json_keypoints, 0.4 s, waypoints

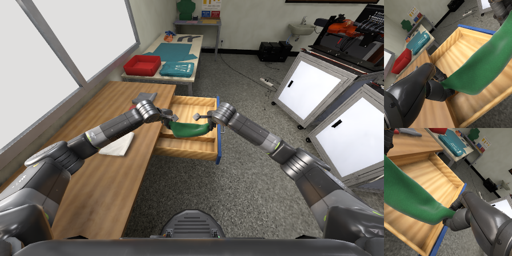R 536 -99 924, 3 0 -100, 100 7 3, 1, tips 11 32 125, 18 47 124, 5 50 127, -13 48 122, -28 60 109. L 547 125 923, 3 -1 -100, -96 28 -3, 1, tips 17 -35 126, 24 -50 126, 5 -51 127, -13 -47 122, -27 -49 109. Base. Head 0 49. Camera 74 0 1446, 65 0 -76, 0 -100 0
{"right": {"points": [532.9, -98.7, 1044.2, 525.5, -99.4, 923.9, 546.6, -98.0, 924.5], "thumb": [10.9, 32.0, 125.1], "index": [17.5, 46.7, 124.1], "middle": [4.9, 49.5, 126.8], "ring": [-12.7, 47.6, 121.9], "little": [-28.0, 60.4, 108.5]}, "left": {"points": [543.6, 125.3, 1042.6, 537.2, 127.4, 922.3, 557.2, 121.6, 923.0], "thumb": [17.3, -34.8, 125.5], "index": [23.6, -50.0, 125.6], "middle": [4.7, -51.1, 126.6], "ring": [-12.5, -47.3, 121.5], "little": [-27.2, -48.6, 109.3]}, "base": [0.0, 0.0, 0.000], "head": [-0.001, 0.849]}

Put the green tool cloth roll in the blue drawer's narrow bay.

{"right": {"points": [514.9, -78.8, 957.3, 511.4, -78.4, 837.0, 531.4, -78.1, 838.1], "thumb": [17.4, 59.5, 115.1], "index": [19.8, 35.0, 119.4], "middle": [4.3, 40.9, 121.4], "ring": [-12.5, 47.3, 121.6], "little": [-27.6, 60.3, 108.5]}, "left": {"points": [542.2, 145.0, 957.5, 538.2, 145.8, 837.1, 557.0, 139.1, 838.1], "thumb": [17.6, -63.1, 114.2], "index": [19.8, -36.5, 119.9], "middle": [4.9, -42.6, 122.1], "ring": [-12.3, -47.3, 122.1], "little": [-27.5, -49.4, 109.3]}}
